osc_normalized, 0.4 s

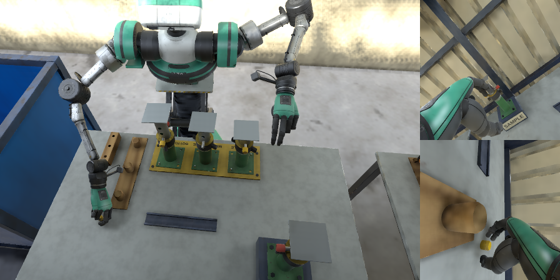R 656 -306 19, 43 -45 -79, 73 69 0, 40, tips 15 19 124, 23 74 125, 7 74 126, -10 41 66, -21 39 60. L 488 365 393, 48 -5 -88, -87 9 -48, 66, tips 15 -6 124, 24 -87 125, 6 -88 125, -10 -40 66, -21 -39 60. Base. Camera 1003 185 1074, -58 -4 -81, -5 100 -1

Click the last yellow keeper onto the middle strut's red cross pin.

[0.000, 0.000, 0.000, 0.000, 0.000, 0.000, 0.46, 0.000, 0.032, 0.000, 0.002, -0.041, 0.000, 0.000, -0.051, 0.000, 0.000, 0.000, 0.000, 0.000, 0.000, 0.000, 0.000, 0.000, 0.000, 0.000, 0.000, 0.000, -0.38, 0.000, 0.000, 0.000, 0.000, 0.000, 0.000, 0.000, 0.000, 0.000, 0.000, 0.000, 0.000, 0.000, 0.000, 0.000, 0.000, 0.000, 0.000]
